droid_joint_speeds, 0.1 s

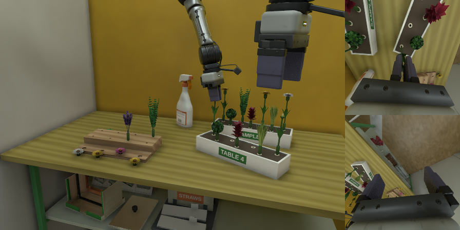R joints 76 -3 -98 50 -96 75 -125, 605 57 387, 0 0 -100, 0 -100 0, 94. L joints -35 77 -23 107 35 -33 53, 222 510 215, 21 3 -98, 12 -99 0, 9. Torso joints 722. Base. Camera 753 -421 454, -60 74 -28, 78 63 1

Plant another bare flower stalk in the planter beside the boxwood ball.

[0.00, 0.00, 0.00, -0.01, 0.00, 0.00, 0.00, 0.00, 0.15, -0.16, -0.09, -0.13, 0.02, -0.03, -0.15, 1.00, 0.000, 0.000, 0.000, 0.00]
